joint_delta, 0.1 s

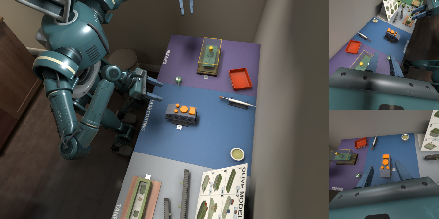R joints 65 56 -49 137 -128 86 56, 458 -171 1070, 74 19 -64, 24 -97 -1, 60. L joints 61 57 -27 98 -72 86 -34, 487 238 1138, 28 -74 -62, -95 -32 -5, 30. Torso joints 375. Base. Camera 685 -660 1849, -20 46 -87, 96 25 -9

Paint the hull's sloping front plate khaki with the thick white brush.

R500500500499501500500500 L501499499499499501501500 B512483501
